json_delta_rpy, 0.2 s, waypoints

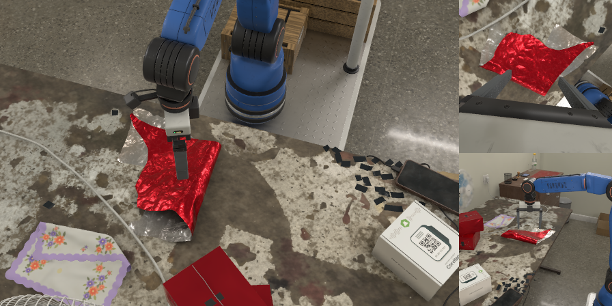R 873 -85 830, 0 -1 -100, -91 -41 1, 128. Camera 1545 245 1914, -53 -17 -83, -30 95 0

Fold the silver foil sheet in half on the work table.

{"arm": {"position": {"x": 15.3, "y": 27.9, "z": -1.9}, "rotation": {"roll": 0.5, "pitch": -0.5, "yaw": -8.5}}}
